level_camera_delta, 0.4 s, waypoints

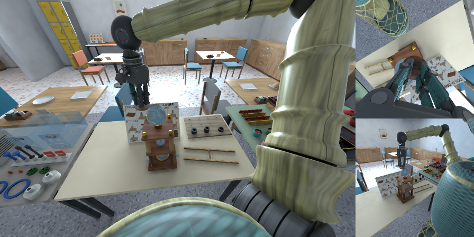R -154 273 430, -2 100 0, -78 -1 63, 18. Base. Head -27 41. Camera 773, 0 65 76, 100 0 0

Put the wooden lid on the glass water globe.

R544497533500500499482 B500500500
